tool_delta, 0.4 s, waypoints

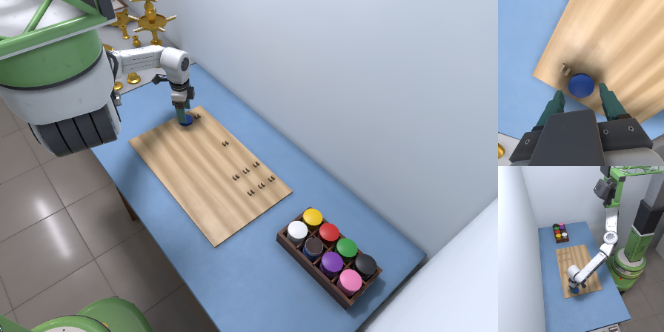R -221 882 961, 0 100 0, -7 0 -100, 68. Base. Camera 935, 2 78 63, 100 -3 0

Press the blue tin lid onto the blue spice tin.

R500501530500500500477 B500500500
